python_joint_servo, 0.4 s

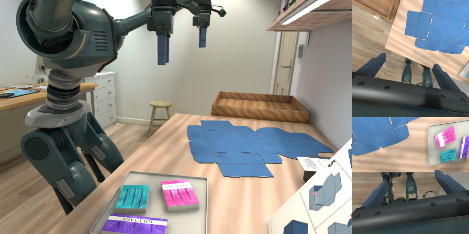R joints 116 56 -94 121 -69 97 -114, 360 -211 313, 0 0 -100, 0 -100 0, 110. L joints 120 35 -102 84 113 -98 48, 494 183 362, 0 0 -100, 0 -100 0, 110. Torso joints 420. Base. Camera 420 -909 345, -3 96 -28, 100 4 2
right.servo_j([2.021, 0.974, -1.645, 2.114, -1.199, 1.695, -1.988])
right.gripper.move(0.110)
left.servo_j([2.089, 0.615, -1.785, 1.474, 1.979, -1.703, 0.841])
left.gripper.move(0.110)
torso.move(0.420)
base.move(0.000, 0.000, 0.000)

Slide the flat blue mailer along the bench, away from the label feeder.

right.servo_j([2.023, 0.973, -1.644, 2.117, -1.198, 1.695, -1.984])
left.servo_j([2.091, 0.619, -1.785, 1.478, 1.980, -1.704, 0.842])
base.move(0.032, -0.039, 0.049)
